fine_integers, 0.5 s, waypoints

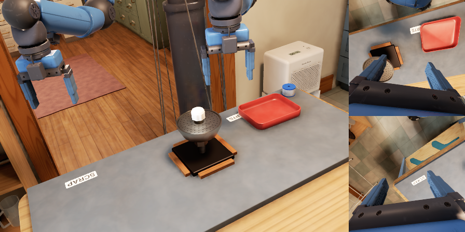R 540 -372 194, 0 0 -100, 0 100 0, 94. L 530 73 194, 0 0 -100, 0 100 0, 94. Base. Camera 1269 -39 561, -85 -4 -53, 3 99 -13
54019,-37164,19430,2,-31411,3,9400,53043,7270,19403,-1,31414,1,9400,0,0,0

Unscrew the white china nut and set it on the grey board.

54090,-37197,19370,1,-31410,1,9400,54148,6189,19227,6397,30761,4,5400,22,-9,0
